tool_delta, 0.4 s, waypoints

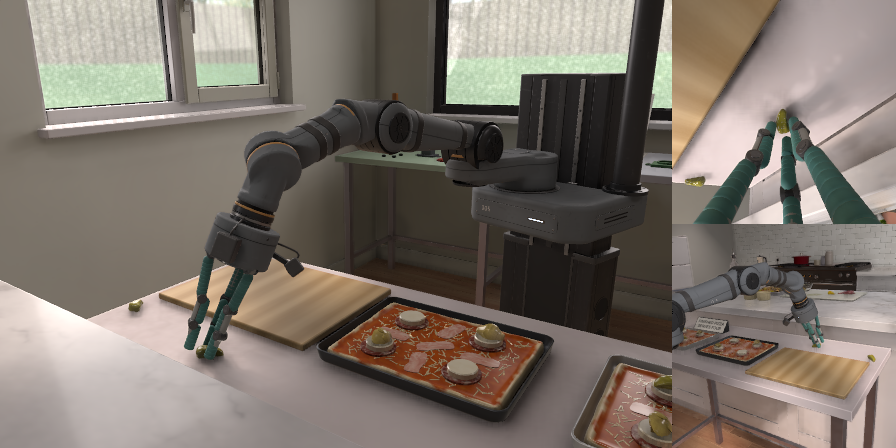R -210 398 740, -38 90 -19, 70 15 -70, 24. Base. Camera 421, -1 28 96, 100 2 0

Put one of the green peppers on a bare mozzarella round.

R493500483500500500496 B500500500
